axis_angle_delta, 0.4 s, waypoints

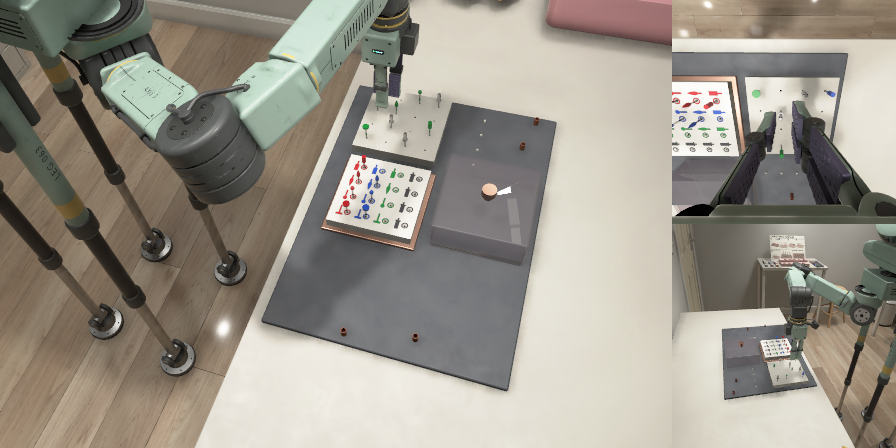R 588 175 882, -1 -1 -100, -10 100 -1, 18. Base. Camera 856 -524 1628, -27 48 -83, 92 40 -6

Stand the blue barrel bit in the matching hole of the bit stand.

position: -2.1 6.1 -2.4; rotation: 0.69 -0.72 0.00 0.8
base: 0.0 0.0 0.0
